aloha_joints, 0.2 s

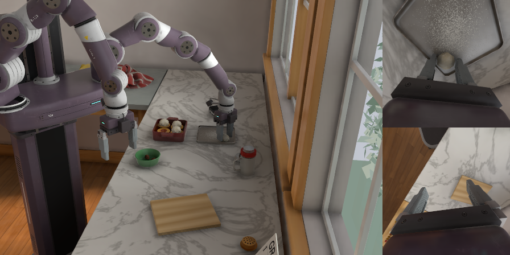R joints -36 32 10 114 0 24 36, 349 22 220, 0 0 -100, 0 100 0, 94. L joints 65 63 42 38 0 36 -70, 262 624 26, 0 1 -100, 8 100 1, 47. Torso joints 786. Base. Camera 1317 -605 854, -64 63 -44, 69 72 1
[1.136, 1.095, 0.738, 0.664, -0.004, 0.634, -1.216, 0.50, -0.627, 0.560, 0.175, 1.996, 0.001, 0.411, 0.626, 1.00, 0.786, 0.000, 0.000, 0.000]

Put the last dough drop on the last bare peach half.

[1.135, 1.098, 0.736, 0.662, -0.005, 0.636, -1.214, 0.47, -0.627, 0.560, 0.175, 1.996, 0.001, 0.412, 0.626, 1.00, 0.786, 0.000, 0.000, 0.000]
